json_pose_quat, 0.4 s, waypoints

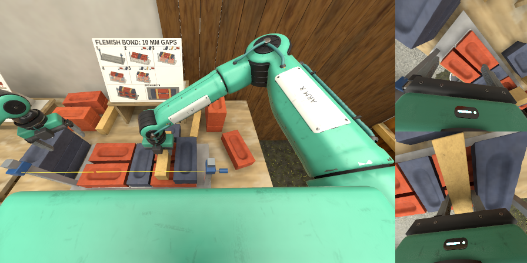R 381 148 193, 0 0 -100, -1 -100 0, 46. L 407 540 261, 0 0 -100, 56 -83 0, 105. Base. Head -1 56. Camera 126 3 735, 56 -1 -83, -1 -100 0
{"right": {"position": [0.381, 0.148, 0.193], "rotation": [0.002, -1.000, 0.003, 0.000], "gripper": 0.046}, "left": {"position": [0.407, 0.540, 0.261], "rotation": [0.000, -0.955, -0.296, -0.001], "gripper": 0.105}, "base": [0.000, 0.000, 0.000], "head": [-0.014, 0.976]}

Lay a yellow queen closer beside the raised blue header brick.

{"right": {"position": [0.373, 0.141, 0.149], "rotation": [0.003, -1.000, 0.003, 0.001], "gripper": 0.036}, "left": {"position": [0.406, 0.540, 0.261]}}
